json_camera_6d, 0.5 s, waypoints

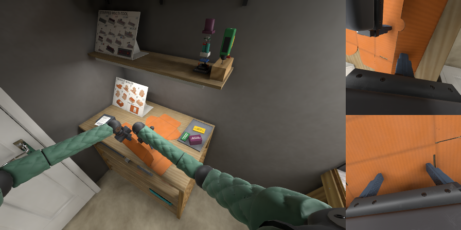R -203 225 1010, 11 65 75, 77 43 -48, 110. L -335 187 999, 21 54 82, -61 73 -32, 0. Base. Camera 852, 0 -75 -66
{"right": {"position": [-0.203, 0.225, 1.010], "rotation": [0.633, -0.627, 0.455, 0.767, 0.425, -0.481], "gripper": 0.110}, "left": {"position": [-0.335, 0.187, 0.999], "rotation": [0.767, 0.429, -0.477, -0.607, 0.726, -0.324], "gripper": 0.000}, "base": [0.000, 0.000, 0.000]}

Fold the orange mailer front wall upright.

{"right": {"position": [-0.202, 0.235, 1.018], "rotation": [0.629, -0.628, 0.458, 0.770, 0.420, -0.480], "gripper": 0.110}, "left": {"position": [-0.328, 0.201, 1.022], "rotation": [0.767, 0.428, -0.477, -0.606, 0.728, -0.321], "gripper": 0.000}, "base": [0.000, 0.000, -0.001]}
